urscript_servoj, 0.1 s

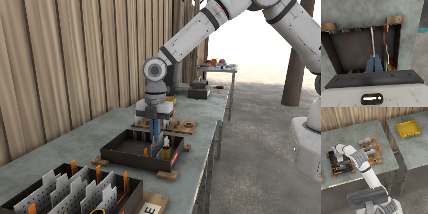R joints -28 43 88 0 48 -68, 592 287 76, 0 0 -100, -99 -11 0, 2. Torso joints 542. Base. Camera 291 877 372, 41 -87 -28, -90 -43 0
servoj([-0.4962, 0.7567, 1.5403, -0.0015, 0.8437, -1.1800])
rq_move(250)
set_torso([0.542])
set_base([0.000, 0.000, 0.0000])

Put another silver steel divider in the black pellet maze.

servoj([-0.4959, 0.7642, 1.5424, -0.0020, 0.8337, -1.1798])
rq_move(255)
